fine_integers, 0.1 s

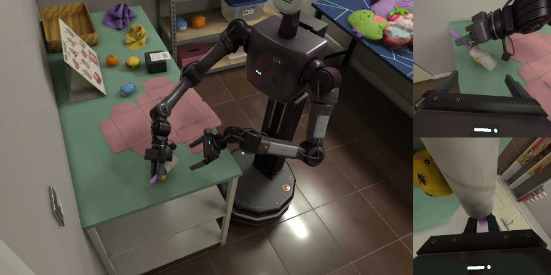R 714 -48 880, 61 57 -55, -40 82 41, 21. L 546 -14 917, 59 -50 -64, -65 -76 0, 110. Base. Camera 1131 624 2015, -48 -46 -75, -73 69 4
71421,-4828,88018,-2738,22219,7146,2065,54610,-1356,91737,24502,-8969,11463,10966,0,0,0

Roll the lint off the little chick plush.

71792,-4760,86998,-2766,22219,7145,32,54612,-1407,91740,24502,-8978,11479,10966,-1,22,-3
